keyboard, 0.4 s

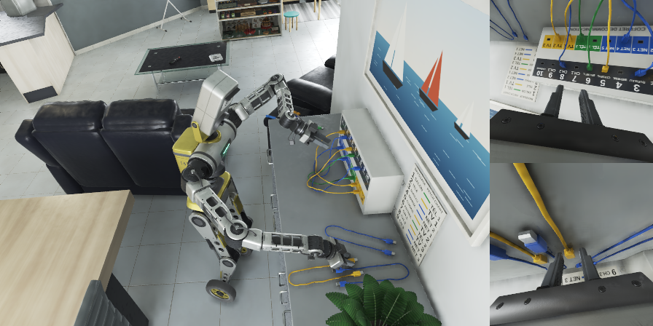R 300 1155 659, 70 71 10, -14 0 99, 30. L 279 912 1098, 82 50 -29, 33 0 94, 30. Base. Camera 2114, -7 67 74, 99 10 0

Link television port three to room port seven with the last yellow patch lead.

R> f1 w1 x30
